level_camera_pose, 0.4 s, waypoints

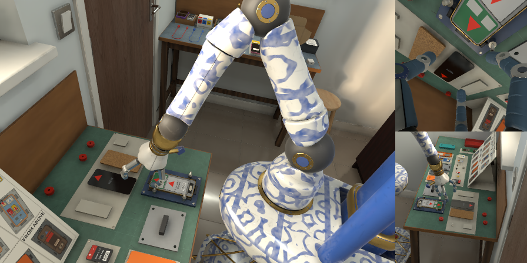R -93 659 517, -35 93 12, -4 11 -99, 89, tips 0 -53 147, 45 26 147, -45 27 147. Base. Camera 737, 9 66 74, 99 -13 0
R477665379465593512496511401089t500500500i500500500m500500500 B500500500

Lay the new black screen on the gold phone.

R452668382484599504449495414089m499500500
